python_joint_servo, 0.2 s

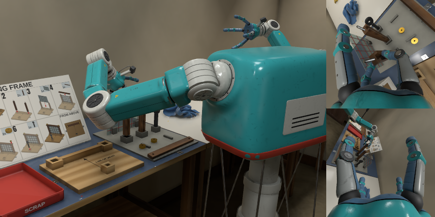R joints 49 50 7 81 -53 87 -139, 497 -288 451, 10 99 -7, 99 -10 7, 126, tips 0 -73 123, 72 0 123, 0 72 123, -72 0 123. L joints 45 50 -18 89 -89 85 -133, 534 253 205, 18 -63 -76, -96 -26 0, 14, tips 0 12 122, 82 0 119, 0 -16 123, -82 0 119. Torso joints 462. Base. Camera -737 916 599, 79 -53 -30, -55 -84 4
right.servo_j([0.848, 0.869, 0.115, 1.412, -0.926, 1.517, -2.434])
right.gripper.move(0.126)
right.move_thumb(0.000, -0.073, 0.123)
right.move_index(0.072, 0.000, 0.123)
right.move_middle(0.000, 0.072, 0.123)
right.move_ring(-0.072, 0.000, 0.123)
left.servo_j([0.784, 0.868, -0.323, 1.553, -1.556, 1.490, -2.317])
left.gripper.move(0.014)
left.move_thumb(0.000, 0.012, 0.122)
left.move_index(0.082, 0.000, 0.119)
left.move_middle(0.000, -0.016, 0.123)
left.move_ring(-0.082, 0.000, 0.119)
torso.move(0.462)
base.move(0.000, 0.000, 0.000)

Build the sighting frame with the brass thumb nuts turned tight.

right.servo_j([0.847, 0.869, 0.116, 1.414, -0.926, 1.516, -2.433])
left.servo_j([0.750, 0.948, -0.267, 1.642, -1.548, 1.478, -2.187])
left.gripper.move(0.001)
left.move_thumb(0.000, -0.017, 0.097)
left.move_index(0.079, 0.000, 0.120)
left.move_middle(0.000, 0.025, 0.082)
left.move_ring(-0.080, 0.000, 0.120)
